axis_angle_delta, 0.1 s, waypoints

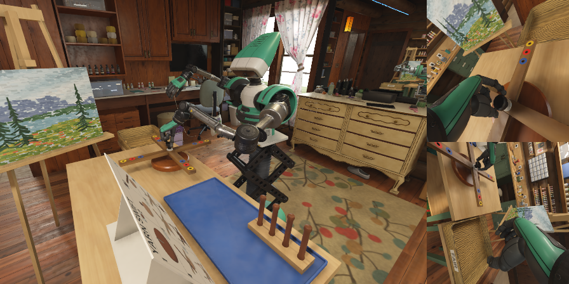R 439 -391 279, 37 -34 -87, 69 72 1, 53, tips 15 13 124, 21 80 126, 4 81 125, -12 81 122, -27 83 109. L 559 25 115, 1 1 -100, -90 44 0, 10, tips -6 -30 124, 35 -65 126, 7 -45 69, -10 -41 62, -22 -41 56. Base. Camera 707 1015 536, -34 -86 -39, -93 37 1

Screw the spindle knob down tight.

right position: 0.0 0.0 0.0; rotation: -0.09 0.03 1.00 0.5; gripper: 5.3; thumb: 0.0 0.0 -0.1; index: 0.0 -0.1 -0.1; middle: 0.0 0.0 0.0; ring: 0.0 0.0 0.0; little: 0.0 -0.1 0.0
left position: 0.0 0.0 0.0; rotation: -0.94 0.34 -0.01 0.6; gripper: 2.4; thumb: 1.6 1.1 0.0; index: -1.6 -1.0 0.0; middle: 0.0 0.0 -0.1; ring: 0.0 0.0 0.0; little: 0.0 0.0 -0.1
base: 0.0 0.0 0.0
